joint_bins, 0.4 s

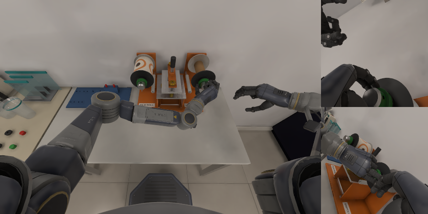R joints 91 49 -54 94 104 -88 -56, 419 -354 261, 30 36 -88, 57 67 47, 60, tips 15 9 124, 24 84 125, 6 84 125, -10 40 66, -22 39 60. L joints -7 66 -99 79 -37 -56 35, 540 -218 250, 99 -2 -10, -1 97 -26, 45, tips 16 -16 124, 24 -76 125, 6 -76 125, -10 -43 56, -22 -42 51. Torso joints 579. Base. Head 0 54. Camera 105 -2 670, 58 0 -81, 0 -100 0

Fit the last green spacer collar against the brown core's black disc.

128 128 128 128 128 128 128 159 128 128 128 128 128 128 128 128 128 128 128 128 128 128 128 128 128 128 128 128 128 128 117 127 143 130 129 120 129 128 120 129 128 128 128 128 128 128 128 128 128 128 128 128
